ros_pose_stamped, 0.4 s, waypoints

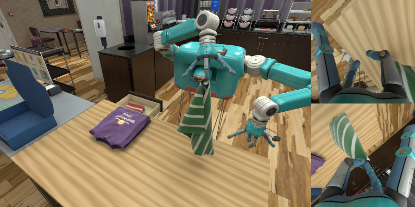R 495 116 1312, 41 25 -88, 89 10 45, 0, tips 0 -4 121, 96 0 108, 0 9 122, -95 0 110. L 407 348 984, -1 0 -100, 97 23 -1, 24, tips 0 19 123, 95 0 110, 0 -19 123, -96 0 108. Base. Camera 1112 254 1590, -71 -44 -55, -51 86 -2
right_pose: {position: {x: 0.4949, y: 0.1164, z: 1.3123}, orientation: {x: 0.629, y: 0.736, z: 0.235, w: 0.079}}
right_gripper: {position: 0.0000}
right_thumb: {thumb_x: 0.0000, thumb_y: -0.0042, thumb_z: 0.1213}
right_index: {index_x: 0.0963, index_y: 0.0000, index_z: 0.1084}
right_middle: {middle_x: 0.0000, middle_y: 0.0086, middle_z: 0.1223}
right_ring: {ring_x: -0.0951, ring_y: 0.0000, ring_z: 0.1096}
left_pose: {position: {x: 0.4065, y: 0.3476, z: 0.9838}, orientation: {x: -0.621, y: -0.784, z: 0.003, w: 0.002}}
left_gripper: {position: 0.0243}
left_thumb: {thumb_x: 0.0000, thumb_y: 0.0186, thumb_z: 0.1231}
left_index: {index_x: 0.0949, index_y: 0.0000, index_z: 0.1098}
left_middle: {middle_x: 0.0000, middle_y: -0.0191, middle_z: 0.1227}
left_ring: {ring_x: -0.0962, ring_y: 0.0000, ring_z: 0.1082}
base: {forward: 0.0000, left: 0.0000, turn_left: 0.000}

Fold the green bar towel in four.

right_pose: {position: {x: 0.4948, y: 0.1164, z: 1.3124}, orientation: {x: 0.629, y: 0.736, z: 0.235, w: 0.079}}
right_thumb: {thumb_x: 0.0000, thumb_y: 0.0006, thumb_z: 0.1191}
right_index: {index_x: 0.0962, index_y: 0.0000, index_z: 0.1092}
right_middle: {middle_x: 0.0000, middle_y: -0.0011, middle_z: 0.1172}
right_ring: {ring_x: -0.0967, ring_y: 0.0000, ring_z: 0.1085}
left_pose: {position: {x: 0.4066, y: 0.3476, z: 0.9838}, orientation: {x: -0.621, y: -0.784, z: 0.003, w: 0.002}}
left_gripper: {position: 0.0247}
left_thumb: {thumb_x: 0.0000, thumb_y: 0.0190, thumb_z: 0.1230}
left_index: {index_x: 0.0970, index_y: 0.0000, index_z: 0.1077}
left_middle: {middle_x: 0.0000, middle_y: -0.0190, middle_z: 0.1227}
left_ring: {ring_x: -0.0962, ring_y: 0.0000, ring_z: 0.1081}
base: {forward: -0.0001, left: 0.0000, turn_left: 0.000}
